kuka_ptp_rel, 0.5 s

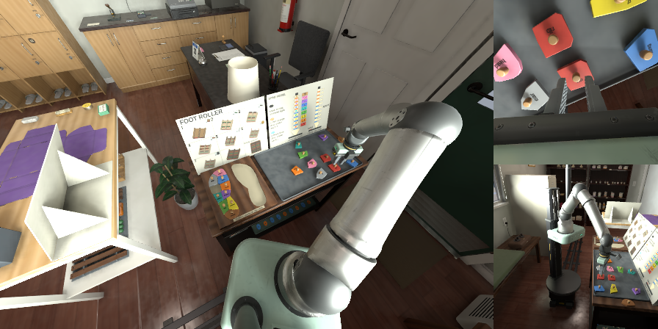R joints 28 48 10 88 -10 45 -25, 584 -214 57, 1 0 -100, 19 -98 0, 25. Torso joints 492. Base. Head 10 54. Camera 4 163 734, 58 10 -81, 17 -99 0

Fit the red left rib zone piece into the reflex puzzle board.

PTP_REL {A1 -0.60, A2 2.09, A3 -0.68, A4 0.12, A5 -0.53, A6 -2.36, A7 0.58}
GRIP(0.2)
